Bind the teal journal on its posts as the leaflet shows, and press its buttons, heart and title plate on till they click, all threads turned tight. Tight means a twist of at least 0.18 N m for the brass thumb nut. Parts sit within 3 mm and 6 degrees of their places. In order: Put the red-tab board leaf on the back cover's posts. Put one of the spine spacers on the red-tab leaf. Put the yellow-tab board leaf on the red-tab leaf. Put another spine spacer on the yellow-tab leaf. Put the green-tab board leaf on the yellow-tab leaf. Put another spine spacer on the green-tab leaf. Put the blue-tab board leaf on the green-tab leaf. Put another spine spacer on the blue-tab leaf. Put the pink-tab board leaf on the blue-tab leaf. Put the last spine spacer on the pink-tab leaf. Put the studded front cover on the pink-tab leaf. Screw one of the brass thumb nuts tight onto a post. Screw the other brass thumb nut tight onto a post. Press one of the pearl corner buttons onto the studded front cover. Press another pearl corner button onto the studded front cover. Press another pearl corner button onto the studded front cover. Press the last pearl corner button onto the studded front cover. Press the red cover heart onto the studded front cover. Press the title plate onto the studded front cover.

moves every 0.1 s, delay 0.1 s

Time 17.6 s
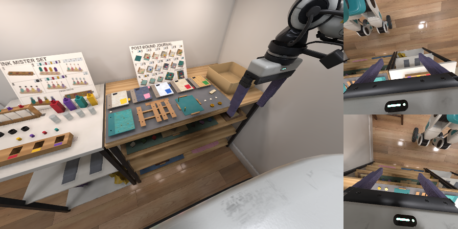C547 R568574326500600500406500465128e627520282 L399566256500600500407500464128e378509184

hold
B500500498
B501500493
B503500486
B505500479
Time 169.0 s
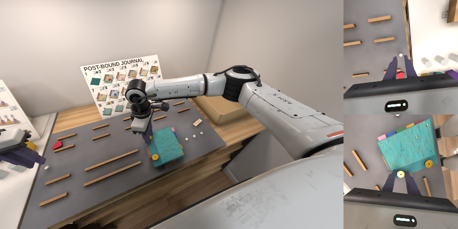C547 R474621324500600500487500401033e549547324 L369617292499600500409500459025e371546217

R500500500500500500500
hold
hold
hold
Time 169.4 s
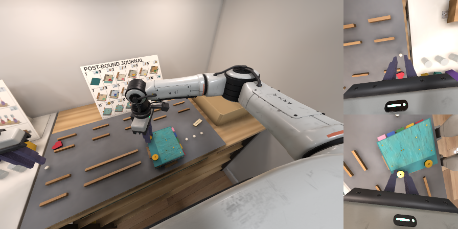C547 R474621324500600500487500401025e549547324 L369617292499600500409500459025e371546217

R500500500500508500500
R499500500500523500500
R499500500500538500500
R499500500500550500500
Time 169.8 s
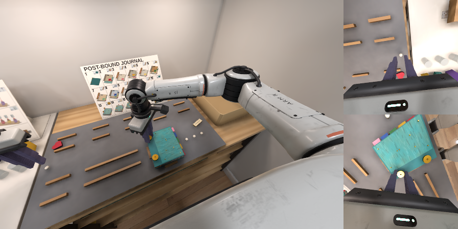C547 R474621324500600500456500410025e549548324 L369617292499600500409500459025e370546217

R499500500500556500500
R500500500500557500500
R500500500500557500500
R500500500500558500500
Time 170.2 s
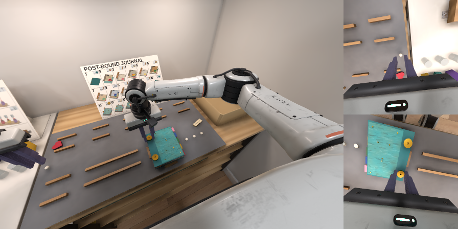C547 R474621324500600500403500476025e549549324 L369617292499600500409500459025e371546217

R499500500500558500500
R499500500500558500500
R500500500500558500500
R500500500500558501500
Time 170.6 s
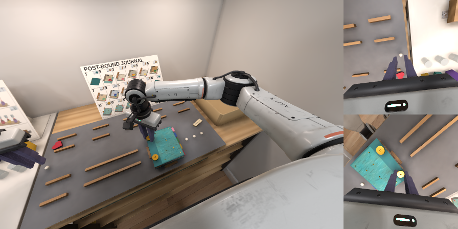C547 R474621324500600500420500560025e549551323 L369617292499600500409500459025e371546217

R500500500500558501500e501510498
R500500500500558500500
R500500500500558500500
R500500500500558500500
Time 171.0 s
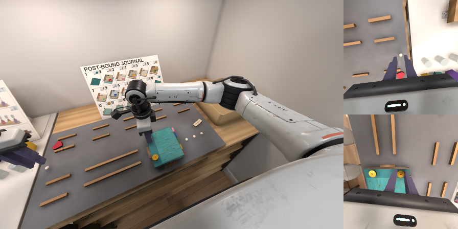C547 R474621324500600500497500600025e549555323 L369617292499600500409500459025e371546217

R500500500500558500500
R500500500500558501500
R500500500500558501500
R500500500499558500500
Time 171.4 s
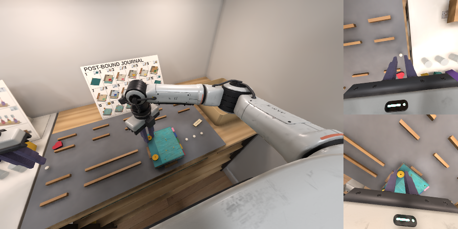C547 R474621324500600500576500565025e549558322 L369617292499600500409500459025e371546217

R500500500499558500500
R500500500500557500500
R500500500500557500500
R500500500500558500500
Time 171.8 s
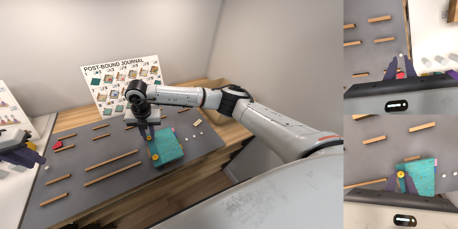C547 R474622324500600500598500483025e548562321 L369617292499600500409500459025e371546217

R499500500500558500500
R499500500500558500500
R499500500500553501500
R499500500500544501500
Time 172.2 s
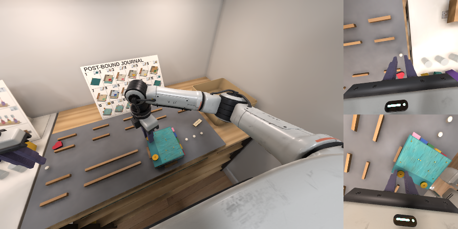C547 R474622324500600500551500414025e548566319 L369617292499600500409500459025e371546217

R499500500500530500500
R499500500500513500500
hold
hold
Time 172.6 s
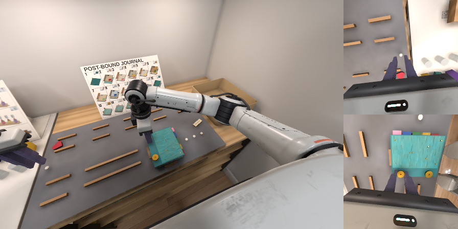C547 R474622324500600500526500403025e547568318 L369617292499600500409500459025e370546217

R499500500500500500510
R499500500500500500508
hold
hold
hold
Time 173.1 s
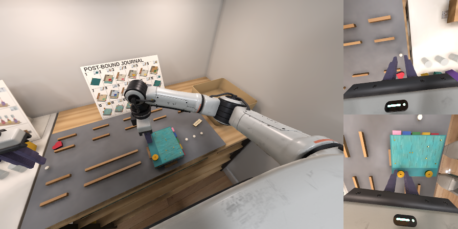C547 R474622324500600500525500403032e547568318 L369617292499600500409500459025e370546217

hold
R501500500500497500500
R501500500500484500500
R500500500500469500500
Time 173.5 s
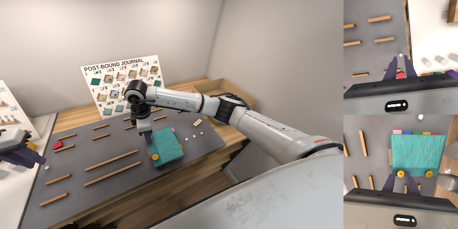C547 R474622324500600500530500405033e548567319 L369617292499600500409500459025e371546217

R500500500500456500500
R500500500500447500500
R500500500500443500500
R500500500500442500500
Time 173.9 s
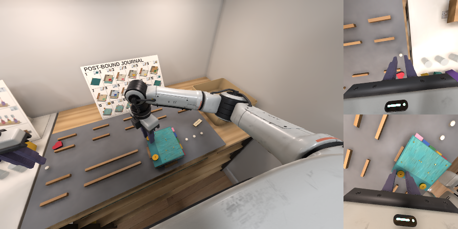C547 R474622324500600500585500448033e548563320 L369617292499600500409500459025e371546217

R500500500500442500500
R500500500500442500500
R500500500500442500500
R500500500500442501500
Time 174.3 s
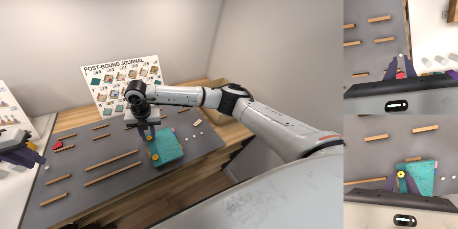C547 R474622324500600500594500533033e548559322 L369617292499600500409500459025e371546217

R500500500500442500500
R500500500500442500500
R500500500500442500500
R500500500500443500500
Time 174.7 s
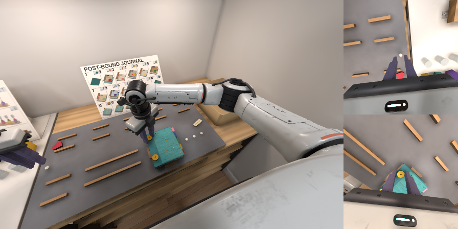C547 R474622324500600500533500594033e549555323 L369617292499600500409500459025e371546217

R500500500500443500500
R500500500500442500500
R500500500500442500500
R500500500500442500500
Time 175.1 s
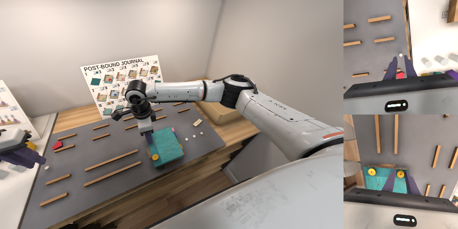C547 R474622324500600500448500585033e549552323 L369617292499600500409500459025e371546217

R500500500500442500500
R500500500500442500500
R500500500500442500500
R500499500500442500500
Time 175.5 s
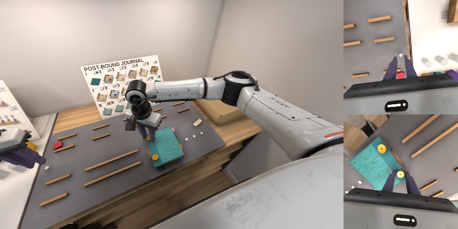C547 R474622324500600500401500513033e549550324 L369617292499600500409500459025e371546217

R500500500500443500500
R500500500501443500500
R500500500501442500500
R500500500500443499500
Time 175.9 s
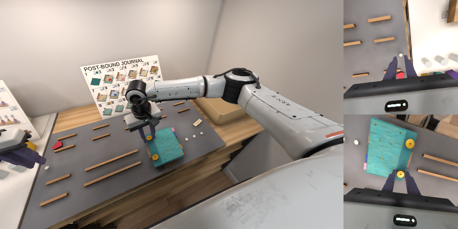C547 R474622324500600500420500440033e549548324 L369617292499600500409500459025e371546217

R500500500500451499500
R500500500500463500500
R500500500500479500500
hold
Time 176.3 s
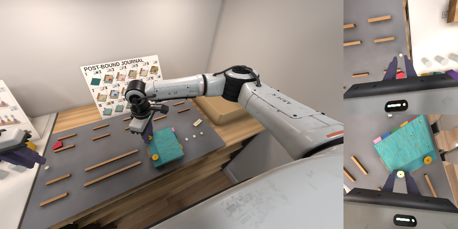C547 R474622324500600500485500401033e548547324 L369617292499600500409500459025e371546217

hold
hold
R500500500500500500483
hold
hold
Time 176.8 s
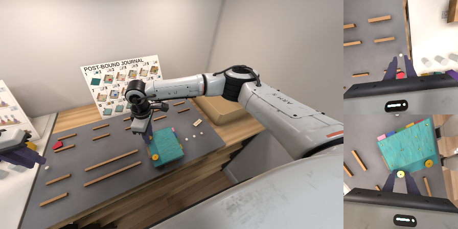C547 R474622324500600500487500401029e548547324 L369617292499600500409500459025e371546217

hold
hold
R500500500500500500492
R500500500500508501500
R500500500500523501500
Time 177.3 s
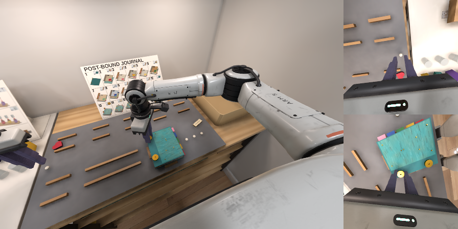C547 R474622324500600500482500402023e549547324 L369617292499600500409500459025e371546217

R500500500500538500500
R500500499500550500500
R500500499500556500500
R500500499500557500500
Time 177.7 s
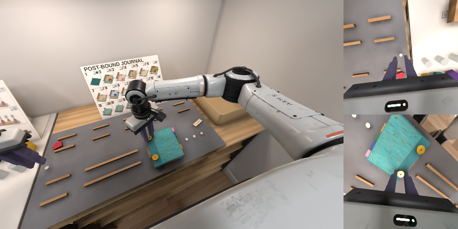C547 R474622324500600500422500437023e549548324 L369617292499600500409500459025e371546217

R500500499499557500500
R500500499499558501500e501509499
R500500499500558501500
R500500499499558501500
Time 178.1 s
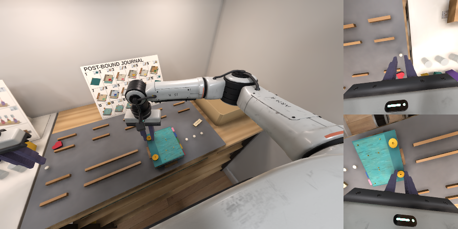C547 R474621324500600501402500520023e549551323 L369617292499600500409500459025e371546217

R500500499499558501500
R499500500499558501500
R499500500499558500500
R499500500500558500500
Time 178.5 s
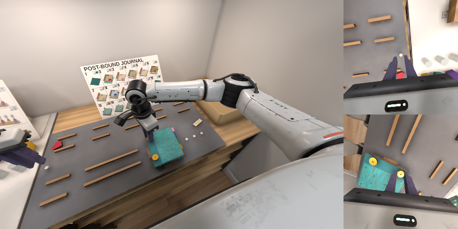C547 R474621324500600500454500589023e549553323 L369617292499600500409500459025e370546217

R499500500500558500500
R499500500500558501500
R499500500500558501500
R499500500500558501500
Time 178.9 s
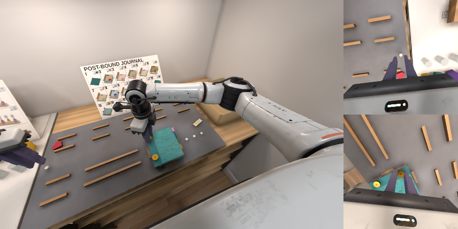C547 R474621324500600500540500591023e549556322 L369617292499600500409500459025e371546217

R499500500500558501500
R499500500500558501500
R499500500499557501500
R499500500499557501500
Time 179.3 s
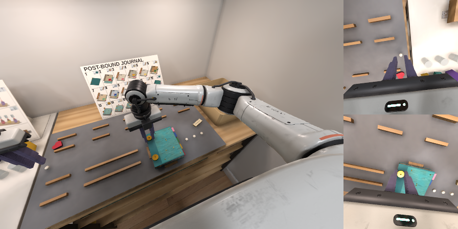C547 R474622324500600500596500527023e549560321 L369617292499600500409500459025e371546217

R500500500500558500500
R500500500500558500500
R500500500500558501500
R500500500500558501500
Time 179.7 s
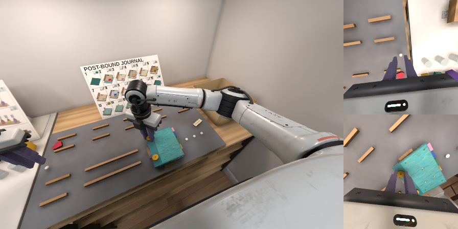C547 R474622324500600500581500442023e549563320 L369617292499600500409500459025e371546217

R500500500499553500500
R500500500499544500500
R500500500500530500500e499509496
R500500500500513500500
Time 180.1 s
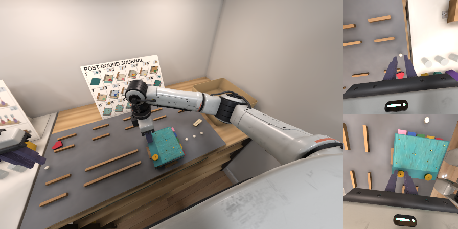C547 R474622324500600500529500404023e548567318 L369617292499600500409500459025e371546217

hold
hold
R500500500500500500510
hold
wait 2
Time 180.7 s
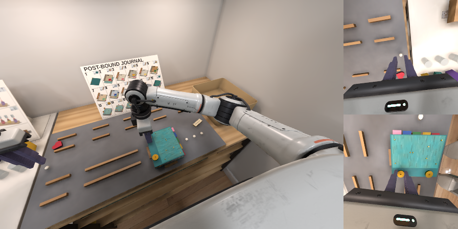C547 R474622324500600500526500403033e548568318 L369617292499600500409500459025e371546217

R500500500500497500500
R500500500500485500500
R500500500500470500500
R500500500500456500500
